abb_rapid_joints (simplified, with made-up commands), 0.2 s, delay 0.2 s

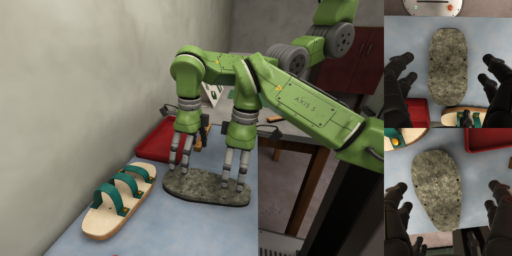R joints -40 -7 66 40 138 122 -84, 420 90 876, -1 -1 -100, -14 -99 1, 126, tips 18 -72 147, 18 72 147, -18 73 147, -18 -72 146. L joints -22 -40 36 116 54 -141 -14, 286 117 872, 3 0 -100, 1 100 0, 108, tips 19 63 147, 18 -62 147, -18 -62 147, -18 62 147. Torso joints 759. Base. Camera 285 569 1224, 23 -85 -47, -96 -27 2
T_ROB_R: MoveAbsJ [-40.0,-7.3,65.7,39.6,137.9,122.5,-84.1], v10, fine, tool0;
T_ROB_R: g_MoveTo 126.1;
T_ROB_R: Set_thumb [18.4,-72.0,146.5];
T_ROB_R: Set_index [18.4,72.1,146.7];
T_ROB_R: Set_middle [-18.4,72.7,146.8];
T_ROB_R: Set_ring [-18.4,-72.1,146.5];
T_ROB_L: MoveAbsJ [-22.0,-40.1,35.8,115.6,54.2,-141.0,-14.1], v10, fine, tool0;
T_ROB_L: g_MoveTo 108.4;
T_ROB_L: Set_thumb [18.6,62.6,146.9];
T_ROB_L: Set_index [18.4,-61.8,146.8];
T_ROB_L: Set_middle [-18.4,-61.9,146.7];
T_ROB_L: Set_ring [-18.4,61.9,147.0];
Set_torso [759.2];
Set_base [0.0,0.0,0.0];

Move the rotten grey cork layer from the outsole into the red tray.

T_ROB_R: MoveAbsJ [-43.3,-4.5,63.5,37.8,139.4,120.5,-87.7], v80, fine, tool0;
T_ROB_R: Set_thumb [18.4,-72.1,146.5];
T_ROB_R: Set_index [18.4,72.4,146.6];
T_ROB_R: Set_middle [-18.4,72.0,146.7];
T_ROB_R: Set_ring [-18.4,-72.2,146.4];
T_ROB_L: MoveAbsJ [-21.8,-40.1,36.0,115.4,54.6,-141.2,-14.0], v10, fine, tool0;
T_ROB_L: g_MoveTo 108.7;
T_ROB_L: Set_thumb [18.6,62.7,146.9];
T_ROB_L: Set_index [18.4,-62.2,146.8];
T_ROB_L: Set_middle [-18.4,-62.3,146.7];
T_ROB_L: Set_ring [-18.4,62.2,146.9];
Set_base [0.1,-0.2,0.0];
